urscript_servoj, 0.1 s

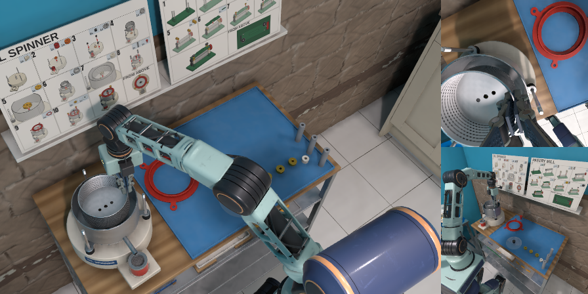R joints -20 32 -18 77 11 72 26, 585 89 229, 0 2 -100, -41 -91 -2, 1. Torso joints 303. Base. Camera -3 526 1445, 32 -48 -82, -78 -62 6
servoj([-0.3519, 0.5668, -0.3123, 1.3397, 0.1944, 1.2591, 0.4489])
rq_move(253)
set_torso([0.303])
set_base([0.000, 0.000, 0.0000])

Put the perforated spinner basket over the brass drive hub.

servoj([-0.3484, 0.5695, -0.3096, 1.3558, 0.2013, 1.2374, 0.4461])
rq_move(255)
